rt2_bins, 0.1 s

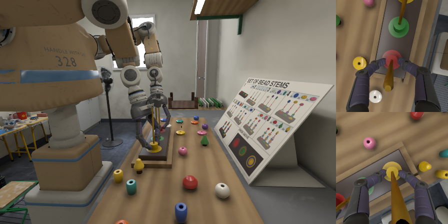R 380 -92 64, 31 -19 -93, -52 -86 0, 24, tips 0 -20 146, 0 20 147. L 382 79 64, 9 -35 -93, -97 -24 0, 23, tips 0 20 146, 0 -20 146. Base. Camera 465 -577 300, -6 97 -25, 100 6 -2

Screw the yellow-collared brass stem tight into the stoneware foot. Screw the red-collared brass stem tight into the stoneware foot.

0 128 128 128 129 127 167 193 128 126 128 128 130 128 128 128 128 129 129 169 192 128 130 128 128 126 128 128 128 128
